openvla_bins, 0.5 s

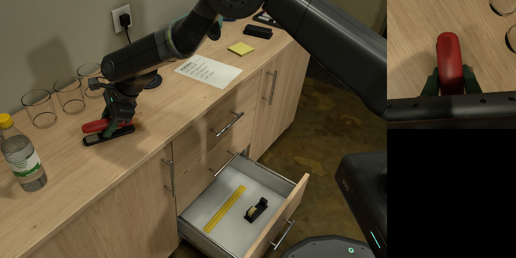R -249 -5 947, -51 67 54, -40 -74 54, 36. Camera 1394, -1 -74 -67

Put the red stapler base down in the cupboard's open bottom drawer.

131 119 118 127 128 128 1
